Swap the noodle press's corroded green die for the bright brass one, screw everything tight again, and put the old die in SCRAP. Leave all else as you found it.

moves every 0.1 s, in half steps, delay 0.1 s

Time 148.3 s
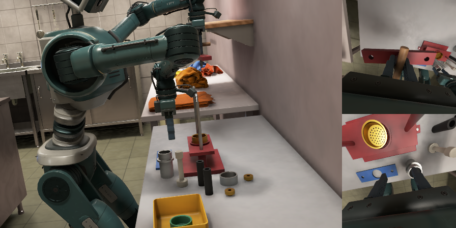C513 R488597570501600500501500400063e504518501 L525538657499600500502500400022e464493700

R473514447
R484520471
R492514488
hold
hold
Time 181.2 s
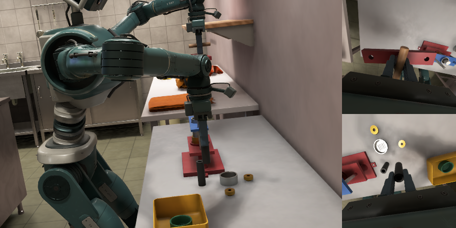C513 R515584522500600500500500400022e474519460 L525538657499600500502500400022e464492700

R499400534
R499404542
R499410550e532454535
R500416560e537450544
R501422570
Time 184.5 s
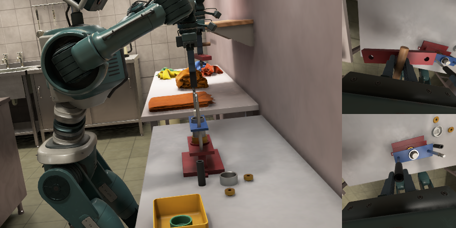C513 R513549600500600500501500400022e503494526 L525538657499600500502500400022e464493700

hold
hold
R500500500
hold
hold
R500500500
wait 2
R500514500
R500532500
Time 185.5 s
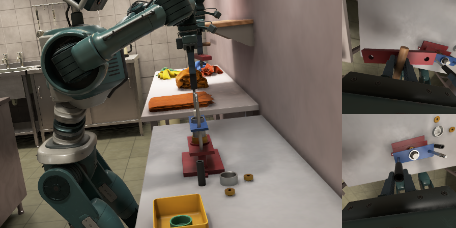C513 R513550600500600500501500400022e503495526 L525538657499600500502500400022e464493700

R500552500
R499564498
R500570500
R500566500
R499556498
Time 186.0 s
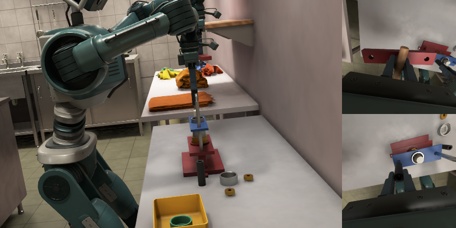C513 R513565600500600500501500400022e505502526 L525538657499600500502500400022e464493700

R499542498e504512505
R500530500e502510501
R500522500e502510501
R499512498
hold
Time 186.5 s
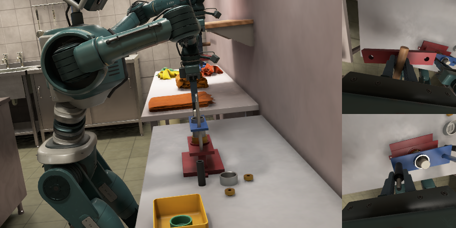C513 R513575600500600500501500400022e506506527 L525538657499600500502500400022e464492700

R499500498
hold
R500502500500500500516
hold
hold
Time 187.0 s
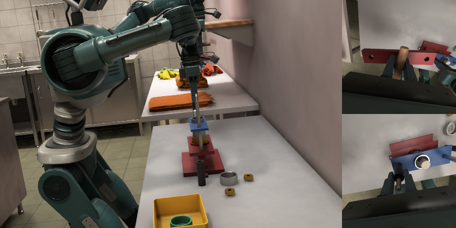C513 R513575600500600500500500400033e506506526 L525538657499600500502500400022e464492700

hold
R500496500
R500482500
R500466500
R499448498
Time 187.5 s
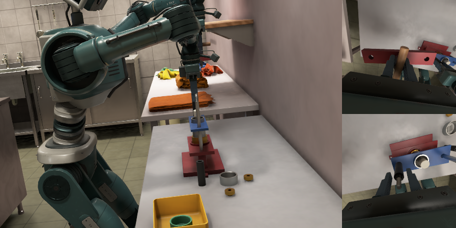C513 R513571600501600500501500400038e506505526 L525538657499600500502500400022e464492700

R499436496
R500434484
R499440465
R498460434
R497482405
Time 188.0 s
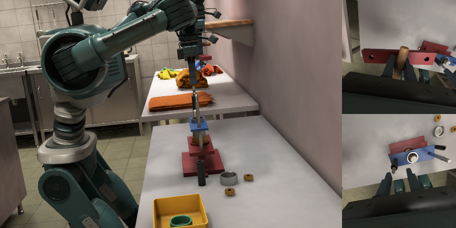C513 R513556592501600500501500400038e504498517 L525538658499600500502500400022e464492700

R495496391e479498396
R495500391e472498400
R495500393e466506401
R497502391e459510404
R497510391
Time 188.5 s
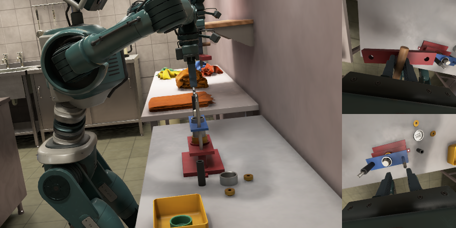C513 R512556563501600501501501400038e495499489 L525538658499600500502500400022e464493700

R496518395499500502500
R495540406
R496562418
R498582440
R498594461e484540473
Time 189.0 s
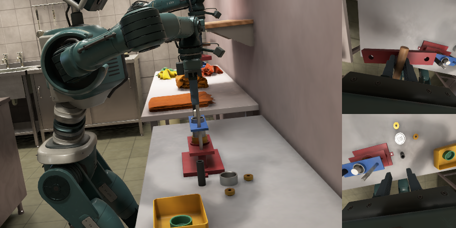C513 R511569539500600500501500400038e484509470 L525538657499600500502500400022e464493700

R499602482e499538490
R498604494e508540500
R500602500e515544508
R500594500e515540510
R500570500
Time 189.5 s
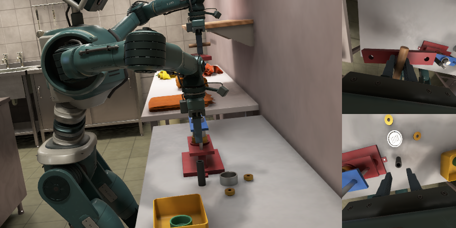C513 R511596537500600500500500400038e486520470 L525538657499600500502500400022e464492700

R498546501
R498522501
hold
hold
hold
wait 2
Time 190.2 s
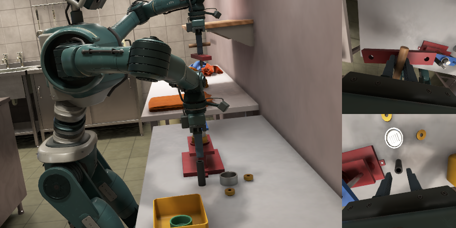C513 R511602537500600500500500400038e487523471 L525538657499600500502500400022e464492701

hold
R500498500
hold
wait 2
R498512501e498514499 Le499510498
R496526501
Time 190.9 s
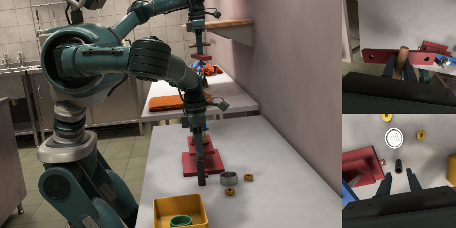C513 R511603537500600500500500400038e487524471 L525538657499600500502500400022e465492700

R496536499
R498538501
R498538501502500499500
R500528500
R499516498
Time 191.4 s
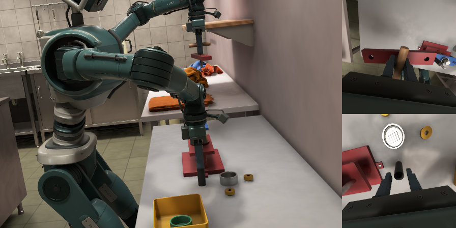C513 R511613537500600500500500400038e487529471 L525538657499600500502500400022e465493700

hold
hold
R500500500500500500462
hold
hold
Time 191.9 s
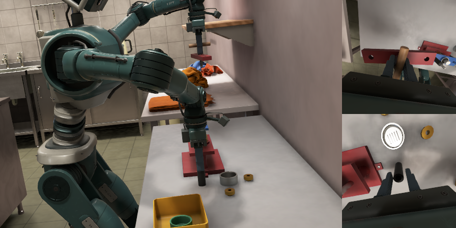C513 R511613537500600500500500400024e487530472 L525538657499600500502500400022e465493700

hold
hold
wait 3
R500484500
R500468500
R500444500
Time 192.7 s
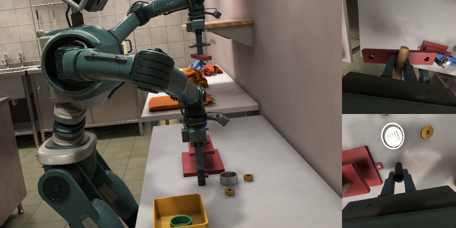C513 R511611537500600500500500400022e487528471 L525538657499600500502500400022e465493700

R500424500
R501408502
R501402504e493452498
R502400506e494450500
R500400506e495456504
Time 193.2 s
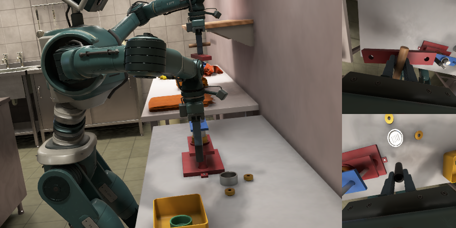C513 R511589538500600501500501400022e484517469 L525538657499600500502500400022e465493700

R500402508e495458504
R501402512e499454511
R503402518498502501500
R503404524
R504406530500500500500
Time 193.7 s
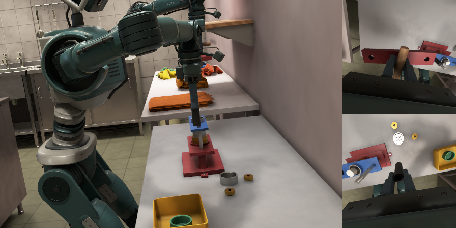C513 R511561541500600500500500400022e484505472 L525538657499600500502500400022e465493700

R504410538
R507422554
R509438568e528454563
R508466573
R507496569
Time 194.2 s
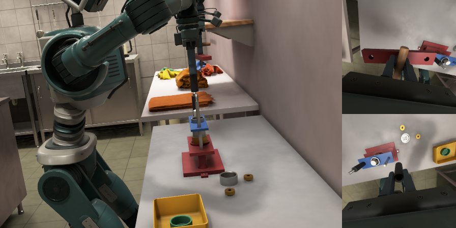C513 R513541555500600500500500400022e491494486 L525538657499600500502500400022e465493700

R504518545
R503524520
R501516504
R500506500
hold
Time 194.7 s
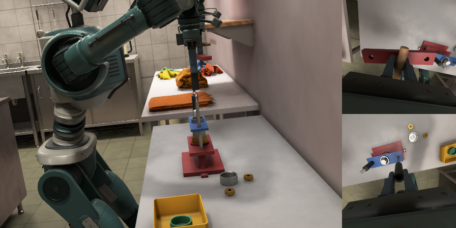C513 R514544564500600500500500400022e494495491 L525538657499600500502500400022e465493700

hold
R500510500
R500520500
R498524501
R498520499
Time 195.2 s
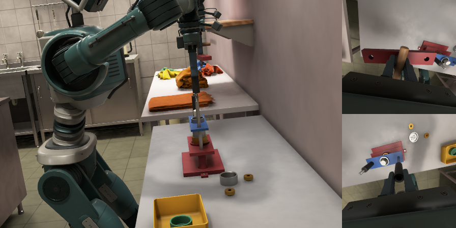C513 R514548564500600500500500400022e495496491 L525538657499600500502500400022e465493700

R499512498
hold
hold
hold
R500514500
R500532500
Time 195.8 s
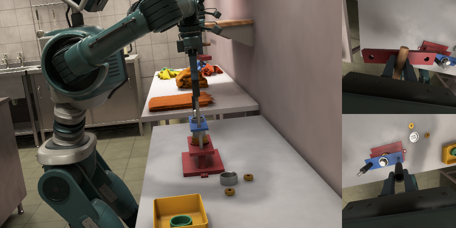C513 R514549564500600500500500400022e495497491 L525538657499600500502500400022e465493700

R500552500e506516498
R500562500
R499570498
R499568498
R499556498
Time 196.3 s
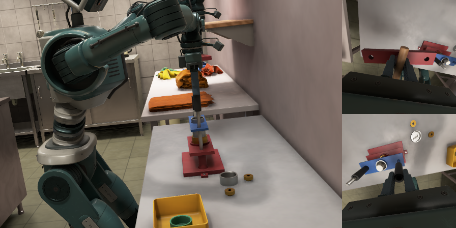C513 R514565564500600500500500400022e498505491 L525538658499600500502500400022e465493700

R500542500
R499530498
R499524498
hold
R499504498
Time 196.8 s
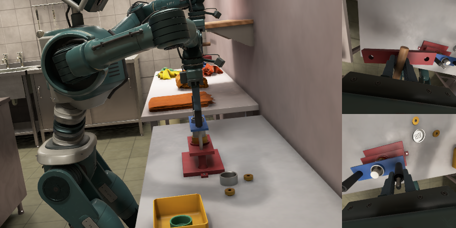C513 R514575564500600500500500400022e499509491 L525538658499600500502500400022e465493700

hold
hold
R499500498500500500516
hold
R500500500
hold
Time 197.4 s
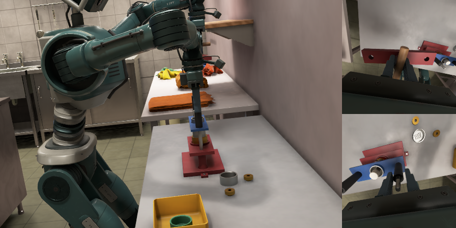C513 R514575564500600500500500400035e499509491 L525538657499600500502500400022e465493700

R500492500
R500476500
R500456500
R500440500e490466501
R505434495 L497496490
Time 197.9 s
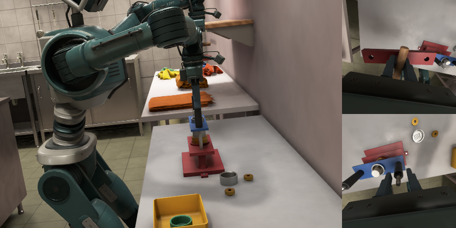C513 R514568564500600500500500400038e498504491 L525538657499600500502500400022e465493700

R515434487 L495496476
R537450469500502500508 L493498452500502500500
R561476450 L490498426500504500500e524478473
R575506435 L486496406500506500500e531470462
R577532435 L484496397500508500500e535468455
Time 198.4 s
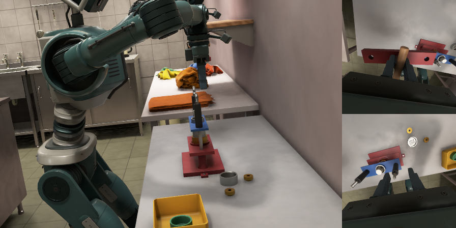C513 R523556556500600500499500400046e494503486 L523538645499600500500500400022e470489695

R569552441 L481498395500508500500e537470448
R561568450 L483498395498508501500e538472442
R549582459 L483498395498508501500e538474435
R538594466500498500500 L483496395500508500500e538476429
R530600473 L483498395500508500500e537478425
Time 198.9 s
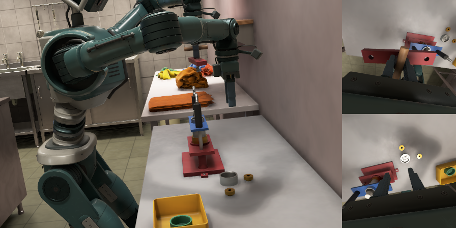C513 R540573542500600500499500400046e495513482 L519538616499600500493500400022e480482678

R524602481 L483500395500508500500e534480422
R517602487499500498500 L483506395500508500500e531486419
R512604490 L484514397498508499500e529492417
R508602492 L487530414498508501500e526502430
R505596496 L491550444500506500500
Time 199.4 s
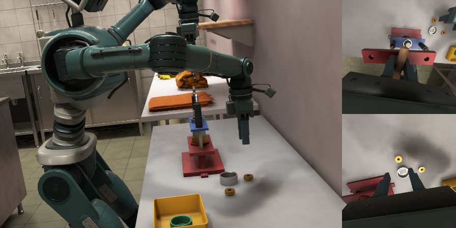C513 R546602537500600500500500400046e498526485 L514541588500600500485500401022e489479656

R502580499 L496556472500504500500
R501556502 L498546492
R500532500 L498528501
hold
R498502501
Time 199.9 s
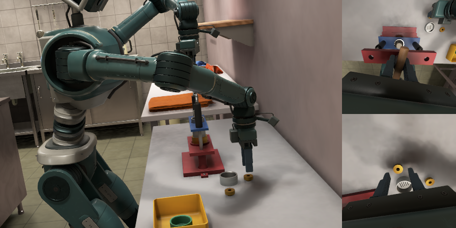C513 R546618537500600500500500400046e498533487 L513553582499600501482500402022e493483652

L500496500
hold
L500502500
L500512500499500498500
L500518500
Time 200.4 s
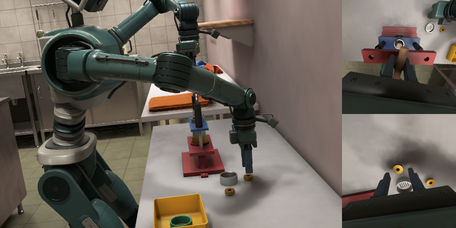C513 R546618537500600500500500400046e498533487 L514554582500600500482500402022e493483652

L501520502
L500514500
hold
L500498500
hold
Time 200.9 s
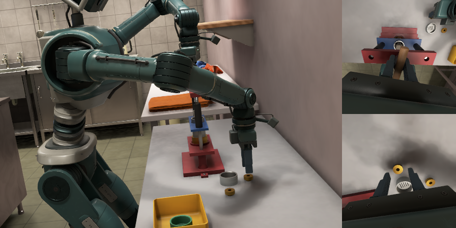C513 R546618537500600500500500400046e498533487 L514558582500600500482500402022e494485652

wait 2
L500506500
L500516500e501502498
L498520501e503504497
L500518500e504506499
L500516500e504506499
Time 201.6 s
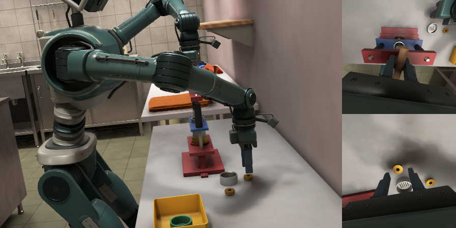C513 R546618537500600500500500400046e498533487 L514562582500600500482500402022e495486652

L500514500e504506499
Le502502499
L498500501
hold
hold
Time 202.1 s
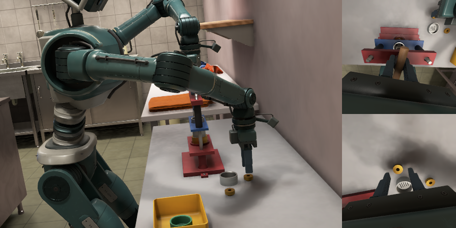C513 R546618537500600500500500400046e498533487 L514564582501600500482500402022e496487652

R501508502
R503516503
R502524501
R500528500
R498526501
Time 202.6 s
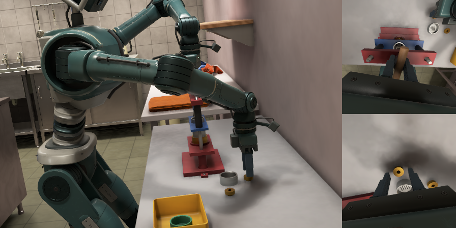C513 R546622537500600500500500400046e499535489 L514564582500600500482500402022e496487652

R500520500
R500512500
R500504500500498500500
hold
R500498500500500500460
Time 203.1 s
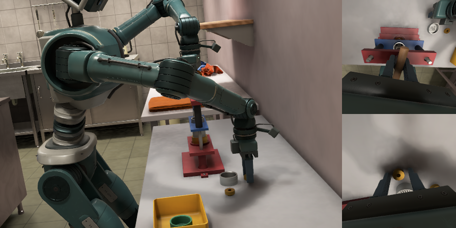C513 R546626537500600500501500400046e499538490 L514564582500600500482500402022e496487652

R500498500500500500460
R500500500500500500460
R500500500500500500466
hold
hold
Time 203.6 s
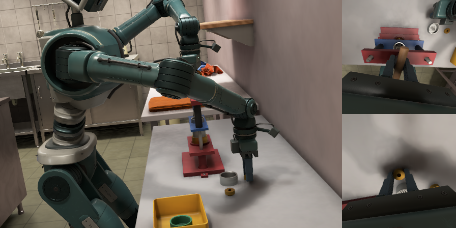C513 R546626537500600500500500400027e499538490 L514564582500600500482500402022e496487652

hold
hold
L500502500500500500516
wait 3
R500492500 L500492500
R500476500 L500478500
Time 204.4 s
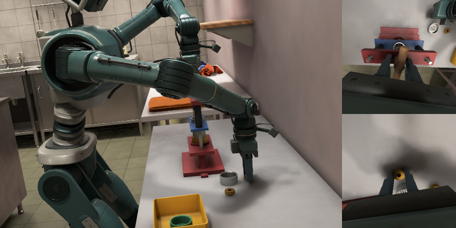C513 R546626537500600500501500400027e499537489 L514564582500600500482500402038e495487652

R500450500500494500500 L500460500
R500422500500484500500 L500442500
R499402502500476500500 L503432512e479472514
R495394505500470500500 L505428534500498500500e472472533
R491392507501464502500e492442488 L508436560500496500500e469480554
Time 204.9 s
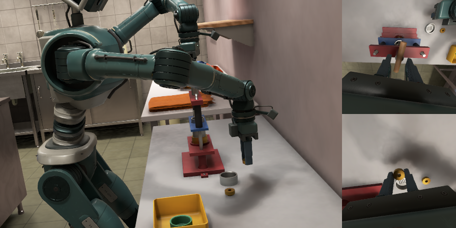C513 R546610537501600500511500401027e498529486 L514552583500600500482500402038e492482654

R490392509501460502500 L512452582500494500500e468492571
R487392512500458500500 L516468595501492502500e468500578
R481394516498458501500 L516478601501492502500e466508578
R476396519499456502500 L516484601500492500500e463512577
R470400525501456502500 L516488601502490499500e462518573
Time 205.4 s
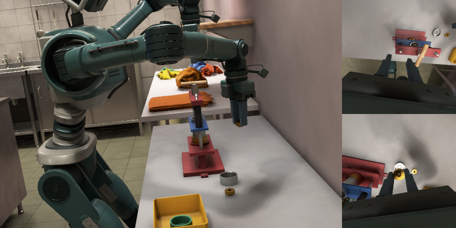C513 R543580540501600500547500412027e495515483 L517540605500600500488499401038e483481672

R460406534500456500500 L516492603502490499500e461520567
R449416541500458500500 L516494603502492499500e459522563
R439430550500460500500 L516496601500492500500e460524557
R429450559501462502500 L518498601500492500500e461528552
R424474563501466502500 L515500600502492499500e465528545
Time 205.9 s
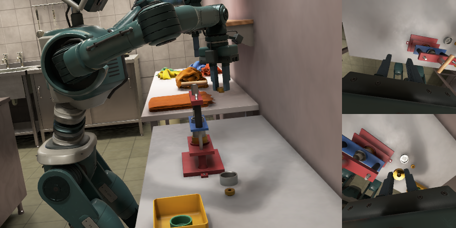C513 R528555552501600500580500440027e494503486 L522538636500600499497499400038e470488693

R427494560500470500500 L516500595502494499500e467524538
R444510545500478500500 L513500577500496500500
R468522526501488502500 L509500554500496500500
R486524510501494502500 L506500529
L503500512
